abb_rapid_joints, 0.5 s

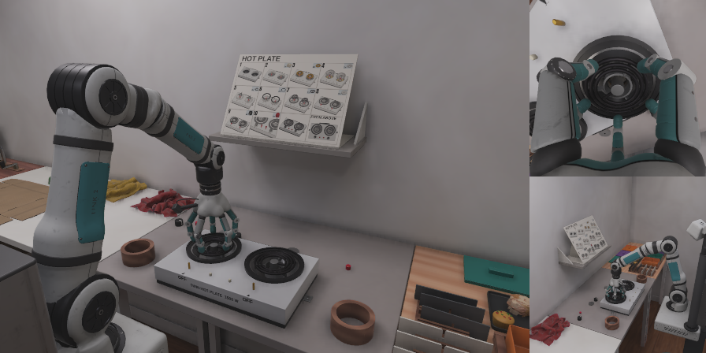R joints -4 10 115 -1 55 5, 524 14 91, 0 0 -100, 100 0 0, 99, tips 0 -57 147, 54 -17 147, 34 47 147, -33 46 147, -54 -17 147. Torso joints 594. Base. Camera -232 -540 609, 84 43 -33, 45 -89 -1
MoveAbsJ [-3.9,10.0,114.7,-0.8,54.8,4.5], vmax, fine, tool0;
g_MoveTo 98.5;
Set_thumb [0.0,-57.0,147.2];
Set_index [54.4,-17.4,147.1];
Set_middle [33.9,46.8,146.9];
Set_ring [-33.3,46.4,147.1];
Set_little [-53.7,-17.3,146.8];
Set_torso [593.6];
Set_base [0.0,0.0,0.0];

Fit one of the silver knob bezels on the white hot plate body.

MoveAbsJ [-4.5,10.5,110.6,-1.1,58.2,8.1], vmax, fine, tool0;
g_MoveTo 74.7;
Set_thumb [0.0,-45.7,147.3];
Set_index [41.1,-13.4,147.1];
Set_middle [25.8,36.2,146.9];
Set_ring [-25.6,35.2,147.1];
Set_little [-42.9,-14.1,146.9];
Set_base [-0.1,-0.2,0.0];
